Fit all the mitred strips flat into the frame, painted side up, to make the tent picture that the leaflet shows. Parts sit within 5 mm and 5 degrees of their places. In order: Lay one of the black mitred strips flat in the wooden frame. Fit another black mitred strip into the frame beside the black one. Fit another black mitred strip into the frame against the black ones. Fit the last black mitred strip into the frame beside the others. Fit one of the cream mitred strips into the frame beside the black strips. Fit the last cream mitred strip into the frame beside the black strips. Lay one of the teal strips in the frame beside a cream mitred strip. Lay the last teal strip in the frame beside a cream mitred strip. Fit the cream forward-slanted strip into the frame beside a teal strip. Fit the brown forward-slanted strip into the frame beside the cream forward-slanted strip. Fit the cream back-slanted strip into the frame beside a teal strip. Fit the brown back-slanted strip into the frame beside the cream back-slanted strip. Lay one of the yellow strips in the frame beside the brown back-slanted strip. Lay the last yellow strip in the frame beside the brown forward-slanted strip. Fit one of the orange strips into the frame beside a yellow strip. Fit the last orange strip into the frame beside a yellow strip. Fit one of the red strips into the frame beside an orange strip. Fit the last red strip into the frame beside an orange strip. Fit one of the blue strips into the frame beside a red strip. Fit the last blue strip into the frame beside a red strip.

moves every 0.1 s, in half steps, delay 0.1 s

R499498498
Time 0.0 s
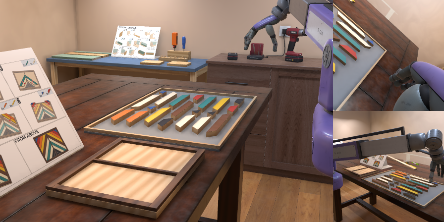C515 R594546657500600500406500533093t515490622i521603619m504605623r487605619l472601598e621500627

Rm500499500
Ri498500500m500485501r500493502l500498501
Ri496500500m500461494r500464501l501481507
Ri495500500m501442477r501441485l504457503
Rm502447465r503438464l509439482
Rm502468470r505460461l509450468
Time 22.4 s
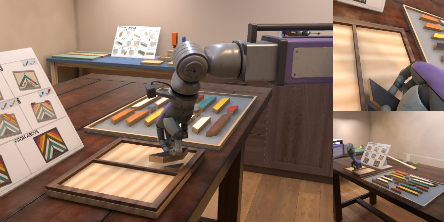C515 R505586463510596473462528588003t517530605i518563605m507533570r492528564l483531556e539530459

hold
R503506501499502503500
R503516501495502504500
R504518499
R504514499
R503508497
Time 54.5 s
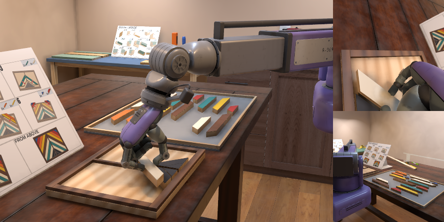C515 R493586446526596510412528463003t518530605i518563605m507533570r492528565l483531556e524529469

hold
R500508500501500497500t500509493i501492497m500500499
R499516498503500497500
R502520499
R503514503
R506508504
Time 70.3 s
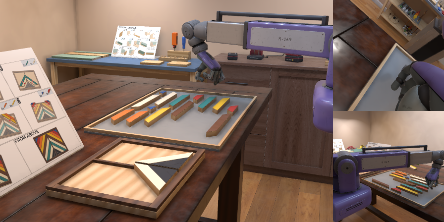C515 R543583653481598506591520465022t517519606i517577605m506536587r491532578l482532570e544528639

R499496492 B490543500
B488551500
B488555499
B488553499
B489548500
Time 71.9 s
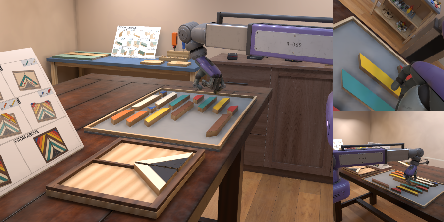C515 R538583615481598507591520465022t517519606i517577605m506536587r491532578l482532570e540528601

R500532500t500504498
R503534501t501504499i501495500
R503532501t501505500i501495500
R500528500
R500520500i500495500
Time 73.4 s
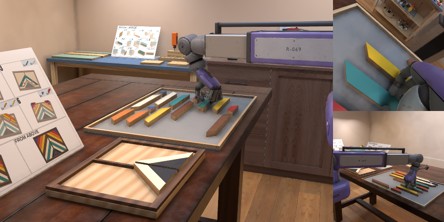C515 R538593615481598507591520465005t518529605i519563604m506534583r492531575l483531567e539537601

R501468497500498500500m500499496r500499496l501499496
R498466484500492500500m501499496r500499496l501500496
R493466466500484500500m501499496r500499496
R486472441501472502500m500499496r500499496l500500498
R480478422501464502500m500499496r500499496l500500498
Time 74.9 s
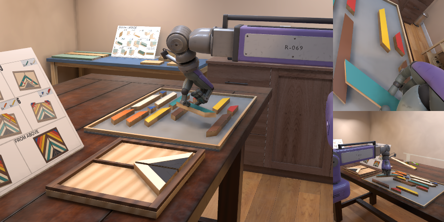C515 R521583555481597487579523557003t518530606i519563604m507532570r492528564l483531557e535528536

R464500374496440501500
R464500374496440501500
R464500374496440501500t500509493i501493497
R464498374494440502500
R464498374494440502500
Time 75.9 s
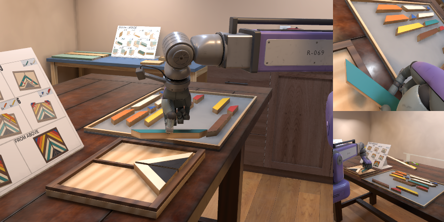C515 R504583494501597474497526597003t518530605i519563605m507532570r492528564l483531557e532528484

R480510433496468500500
R486508452496476501500
R492504475
hold
R501498502498500501500
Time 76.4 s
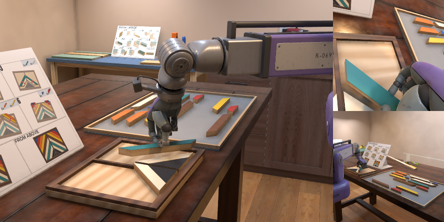C515 R498585475509596474467527590003t518530605i519563605m507532570r492528564l483531557e530529472

hold
hold
R501510502502500499500
R501520502
R501522502502498499500
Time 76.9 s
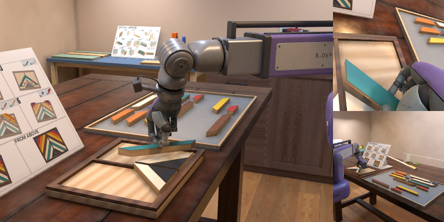C515 R498586475509596474466528590003t518530605i519563605m507532570r492528564l483531557e530530472

R503514501
R508508499500496500500i501493498
R511504496500496500500
R513502495500494500500
R511500496
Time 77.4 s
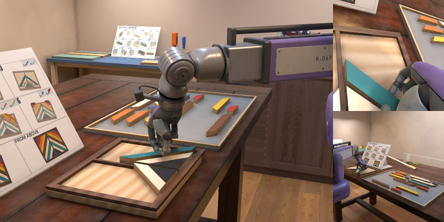C515 R499590474510596475464527589003t518530605i519564605m507532570r492528564l483531557e531533472

R507500497
R504500499500498500500
hold
hold
Rt500506497i501493497
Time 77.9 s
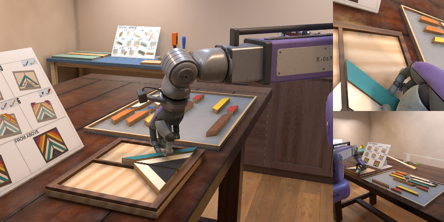C515 R500590473511596476462527589003t518531604i519565606m507532570r492528564l483531557e532533471

Rt500502499i500498499r500500499l501500500
Rt500499500i500501500r500500501l500500501
R503496501r499500500l500500501
R503488501t500499500i500501501r500500499l500500501
R503482501t500498500i500501500r500500499l500500499
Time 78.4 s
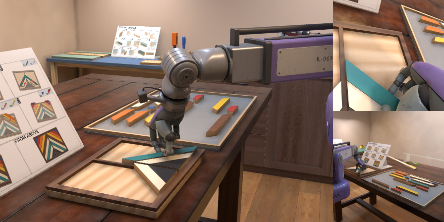C515 R500590473511596476462527589005t518530604i519566606m507532570r492528565l483531557e533533471

R503474501t500496500i500503500
R501470504500502500500t499494500i499506499m500501507r500500503l500500505
R503474518500508500500t498492501i498509499m500502509r499501506
R504482539500516500500t498493501i498508499m500502509l500501510
R506488564501528502500i499505500m499503509r499502509l500501505
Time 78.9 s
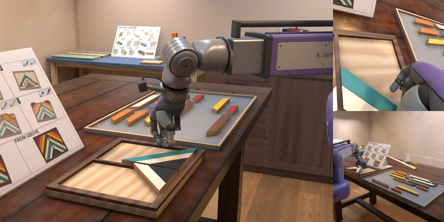C515 R501584475510596475465527590016t517522605i517574605m507534577r492529569l483531561e533529472

R507490585503538501500m499502507
R510494608502548499500m500502506r500501503l500501502
R512496624502554499500r500501503l500501506
R512498635502560499500
R512498637504562499500m500500501
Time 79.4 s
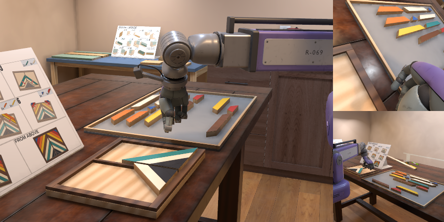C515 R503583500500597474501526597022t516520606i517577605m507536586r491531577l482532568e531527488

R512498635504560499500
R512500637504560499500
R512500637504562499500
R512500637504562499500
R512498637504562499500
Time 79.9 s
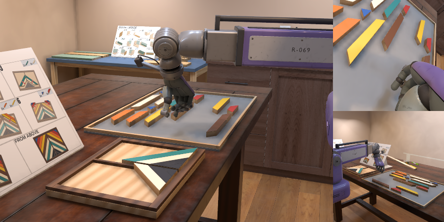C515 R505583534488597478550525583022t516520606i517577605m507536587r491531579l482532570e526527515

R512498637504562499500
R510498636504560499500
R510500636502560499500
R510500636501562497500
R512498635501562497500
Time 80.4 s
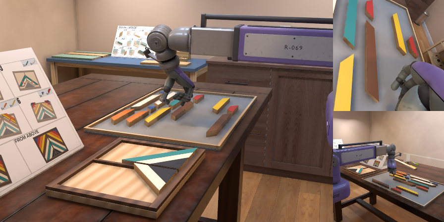C515 R508583568480597488586523546022t516520606i517577605m507536587r491531579l482532570e520528546

R510498636503562497500
R510500636504560499500
R510504636502560499500
R511506629501558497500
R510514614501552497500
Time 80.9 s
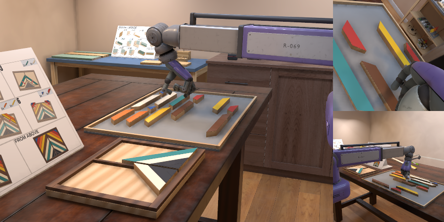C515 R510583599478598498598522501022t516520606i517577605m507536587r491531579l482532570e515528582

R507520596502544499500
R507520572500534500500
R505516552500524500500
R504510526
hold
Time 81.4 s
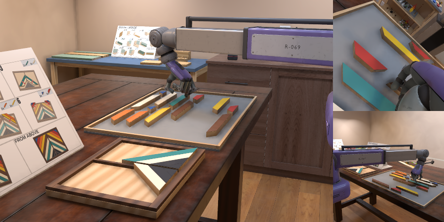C515 R512588621481598505592520466022t516520606i517577605m507536587r491531579l482532570e514532608

R503498501502500499500
hold
hold
R501506497t501503499i500496500
R501514497t501504499i500495500
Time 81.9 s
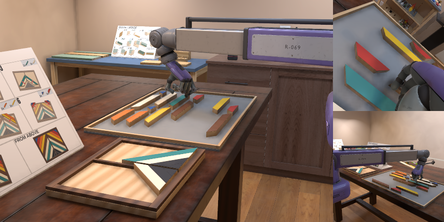C515 R512588623481598506592520465022t516520606i517577605m507536587r491531579l482532570e514533610

R501520497t501504499i501495500
R502520499t501504499i501495500
R502516499i500495500
R502510499t500503500i500495500
R502504499t500503500i501495499
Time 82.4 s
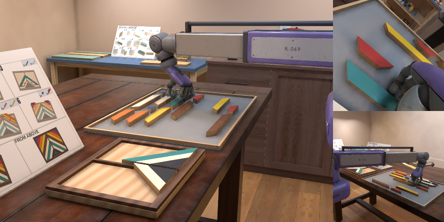C515 R512593622481598506592520465013t518525604i517570605m507536587r491531579l482532570e514537609

Rt500503500i501495499
Rt500503500i501495499
Rt500503500i500495500
Rt500500499i500499499
Rt500503498i500497498m500499498r500499497l500500499
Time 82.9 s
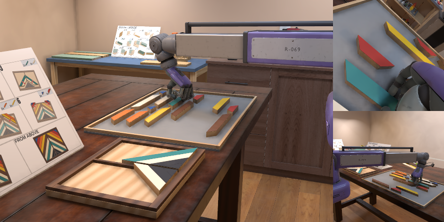C515 R512594622481598506592520465007t517528605i518563605m507536587r491531579l482532570e514537609

R502490499t500507496i501494496m500498496r500499496l501499496
R502480499t501508497i502493497m500498496
R502472499t501508496i502491496m500498496r500499496l502499496
R501468497t501508496m500498496r500499496l501500496
R500466483501490502500m500498496r500499496l501499496
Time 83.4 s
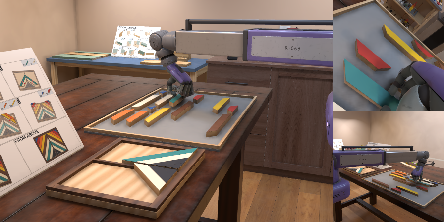C515 R512590622481598507592520465004t518529605i519563604m507534582r491530575l483531565e514535609

R498466467501478502500m500499496r500499496l501499496
R495470442500464500500t500509495m500499496r500499496l501500496
R492478424500452500500m500499496r500499496
R488488402501436502500m500499496r500499496l500500498
R486492387501426502500i501493497m500499496r500499496l500500498
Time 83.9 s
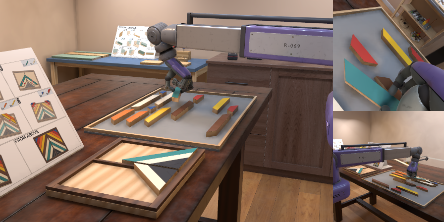C515 R510583610479598501597521492003t518529606i519562604m507532576r492529569l484531559e514528596

R484496377501422502500
R486496375498420501500t500508494m500500497r500500496
R486498375498420501500
R484498377499420503500
R484498377499420503500m500501498
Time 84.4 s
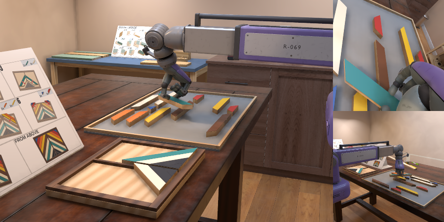C515 R506583578482598487580522556002t518530606i519563604m507531571r492528566l484531557e517528560

R483498378498420501500
R483498378496420501500
R482498376496420501500
R484498375496420501500
R482498376496420501500
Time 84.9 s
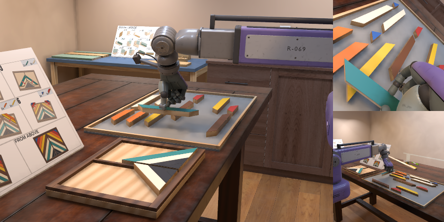C515 R501583547495597478524523594003t518530606i519563604m507532570r492528566l484531557e525528529

R481498374496420501500
R481498374496420501500
R484500375496420501500
R483500374494420500500t499509493r500501498
R481498374496420500500
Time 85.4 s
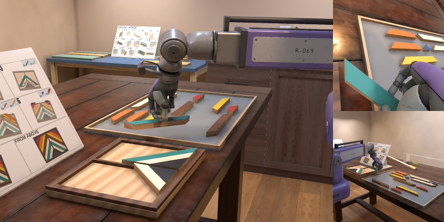C515 R497583518510597478464524590003t518530606i519563604m507532570r492528566l484531557e531528506

R480498372496420500500
R482498372496420500500
R482498372496420500500
R483498374496420500500
R483498374495420498500i500493498r500500498
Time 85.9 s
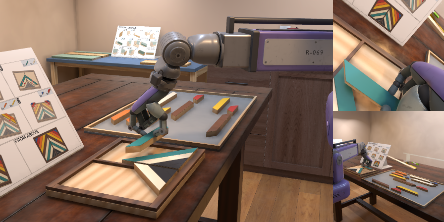C515 R492583483524597491412526539003t518530605i519563604m507532570r492529565l484531557e531527488

R482500372495420498500
R482502376495422498500
R485506390497430499500
R488508408497442499500
R490508431497456499500
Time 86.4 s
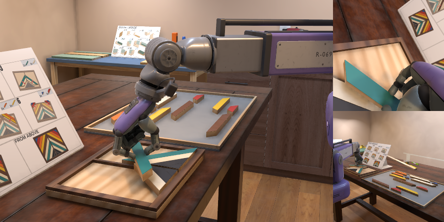C515 R488584453527596508407528476003t517530605i518564606m507532570r492529565l484531556e524528470

R494508451496470500500
R497504475496484500500
R499500492t501508495i502491496
hold
hold
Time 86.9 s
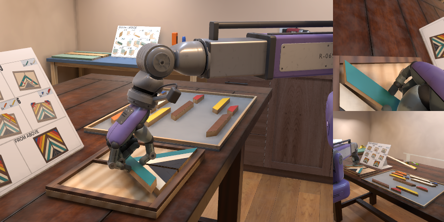C515 R487585444526596512413528459003t517530605i518564606m507532570r492529565l484531556e520529463

R503508501495502510500
R504516500492504518500
R506518500493504516500
R504514500
R506510500499504503500
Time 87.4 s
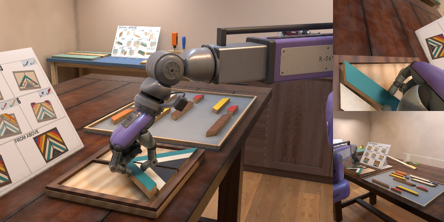C515 R487588444517598507410519460003t517530605i519564606m507532570r492529565l484531556e524532465

R512504498500506500500
R514502499500506500500
R513500499500504500500
R507500502
hold
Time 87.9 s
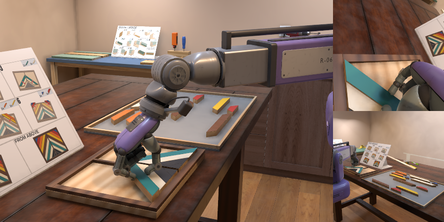C515 R489590443517598507409519463003t517530605i519564606m507532570r492529565l484531556e527534464

hold
R503500503t501504498i501495498r500500499
Rt499500500i500500501r500501500l500500501
R503498503t500499500i500501500r499500500l500500499
R504494500r500500499l500500499
R503488501t500498500i500501500r500500499l501500500
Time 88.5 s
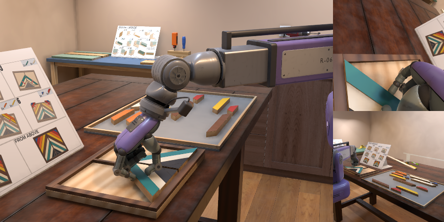C515 R489590443517598507409519463004t517530605i519565606m507532570r492529565l483531557e527534464

R503482501t500498500l500500501
R501474504t500495501i499505500m500500501r500500501
R502470506t500492501i499508499m500501508r500500505l500499505
R501474519500502500500t499491502i498510499m500501511r500499506l499501507
R503482535500504500500t499494500m500503513r499502508l499501510
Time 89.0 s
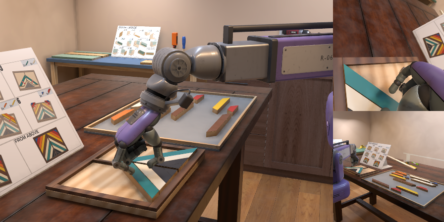C515 R489585444518598507409519463012t517525605i518571606m507532571r492529566l483531557e528530464

R504488561500508500500i499503500r499502506l499501508
R506492581500510500500m499503506r499501504l500500506
R507494607502512499500r500501503l500501504
R507496624502514499500m500501502r500501503
R509498634502516499500l500501502
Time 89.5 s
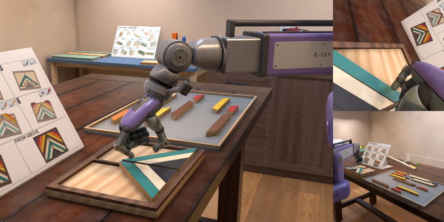C515 R490583460518598505407519469022t516519606i516577605m506536585r491530576l482531568e530528477

R509498634500516500500m500500501l500501502
R508498632502514499500
R507498633502514499500
R507498633502516499500
R507498635502516499500
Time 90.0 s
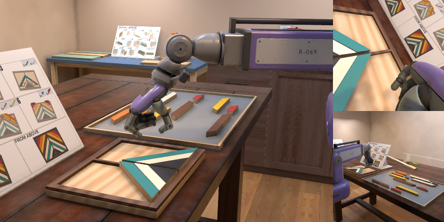C515 R492583493519598503404519482022t516519606i516577606m506536586r491531578l482532570e534528502

R509498634502516499500
R509498634503516501500
R507498635503516501500
R507498635502514499500
R507500635502514499500
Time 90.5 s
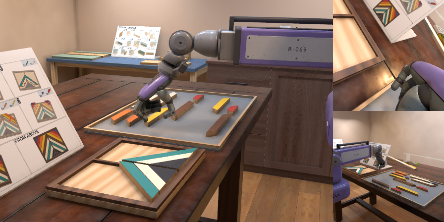C515 R494582522519598500402519494022t516519606i516577606m506536586r491531578l482532570e537528527

R508500632502516499500
R507498635502516499500
R507498635502516499500
R507498635502516499500
R507498635502516499500
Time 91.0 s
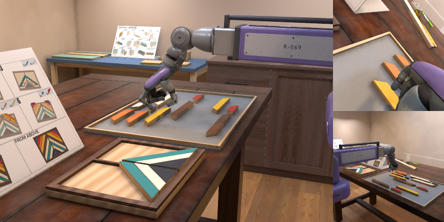C515 R497583559520598497402520508022t516519606i516577606m506536586r491531578l482532570e537528552

R507498633502514499500
R509498634504514499500
R509500634504516499500
R507500635503516501500
R507502633503516501500
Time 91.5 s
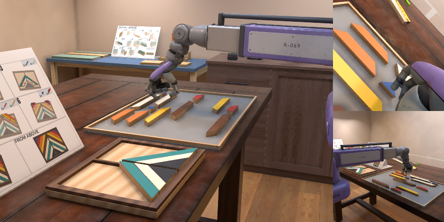C515 R499583592520598495404521521022t516519606i516577606m506536586r491531578l482532570e537528578

R508506630502514499500
R506514616502514499500
R505520597502512499500
R504522571502508499500
R502518551503506501500
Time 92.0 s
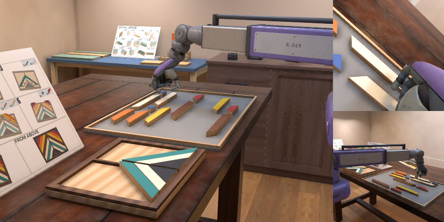C515 R501585620520598493407521532022t516519606i516577606m506536586r491531578l482532570e536530603

R502510527
hold
R502498499500500500500
hold
hold
R502506499t500503499i500496500
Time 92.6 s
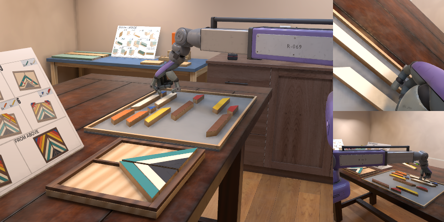C515 R501588629519598493409521535022t516519606i516577606m506536586r491531578l482532570e536532608

R500514500t501504499i501495500
R500520500i501495500
R500518500t501504499i501495500
R502516499t500503499i500495499
R502510499t500503499i500495499
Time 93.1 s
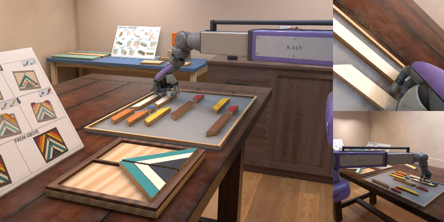C515 R501592629519598493409521535015t517523605i517572606m506536586r491531578l482532570e536536609

R502504499t500503500i500495500
Ri501495500
Rt501503500i501495499
Rt501503500i501495499
Rt500503500i500495499
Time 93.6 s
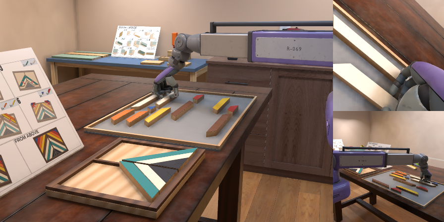C515 R501593629519598493409521535007t517528604i518564605m506536586r491531578l482532570e536537609

Rt500503500i501495499
R502490499t500504500i500501500
R502482499t500504500i500501500
R502472499t500504500
R500468496t500504500
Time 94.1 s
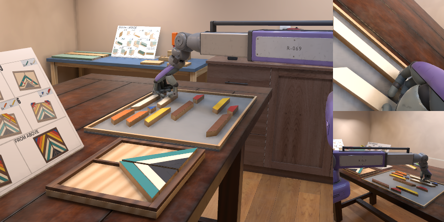C515 R501592629519598493409521535001t518533604i519561604m506536586r491531578l482532570e536536608

R499466481500498500500t500504500
R496468463500496500500
R494472440500492500500t500503500
R493480421499490498500
R492486396499486498500t500502500
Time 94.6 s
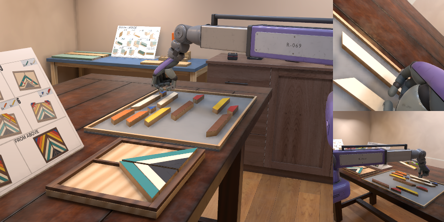C515 R500584622519598494408520533000t518538604i519561604m506536586r491531578l482532570e536529603

R490492380499484498500t500502500
R488496370497484499500
R487498368497484499500t500502500
R487498368497484499500
R487498368497484499500
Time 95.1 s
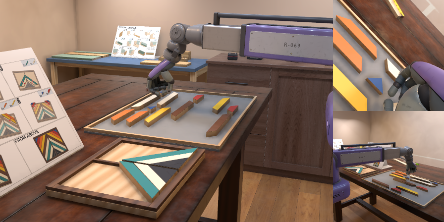C515 R497583596521598496405522522000t518540604i519561604m506536586r491531578l482532570e534528579

R486498370497484499500
R485498368499482498500
R488498370499482498500
R487498368497484499500t500499498i500497499m500500499r500500499l501500500
R488498370497484499500t500497500i500499500m500500501
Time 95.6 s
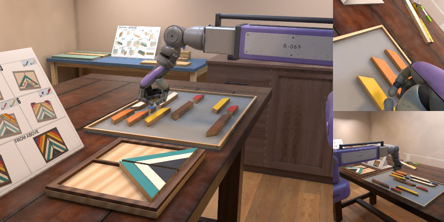C515 R493583560524597500403524506000t518542604i519561604m506536586r491531578l482532570e532527553

R486498370497484499500t500501500i500496499
R486500370497484499500i501496499m500500501l500500501
R487500368497484499500i501496499
R488500370497482499500i501496499
R488498370497482499500i500496499
